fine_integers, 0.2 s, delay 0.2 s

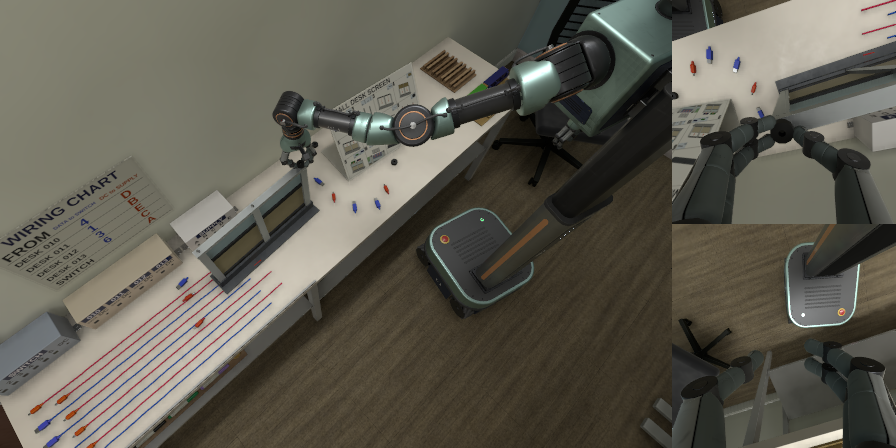R 130 -256 84, -5 4 -100, 2 100 4, 45, tips 0 -31 145, 12 30 146, -12 30 146. L 387 747 294, 0 -3 -100, 5 100 -3, 18, tips 0 18 145, 12 -17 147, -12 -17 146. Base. Camera -274 971 1271, 39 -21 -90, -47 -88 0
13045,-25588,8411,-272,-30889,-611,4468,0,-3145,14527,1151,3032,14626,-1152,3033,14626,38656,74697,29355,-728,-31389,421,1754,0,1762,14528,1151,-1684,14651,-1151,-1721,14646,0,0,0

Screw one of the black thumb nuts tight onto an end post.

13020,-25593,8412,-274,-30891,-619,4489,0,-3172,14533,1152,3065,14633,-1151,3065,14633,38768,74686,29411,-9249,-29923,464,1820,0,1895,14548,1151,-1786,14658,-1152,-1824,14644,1,12,-1
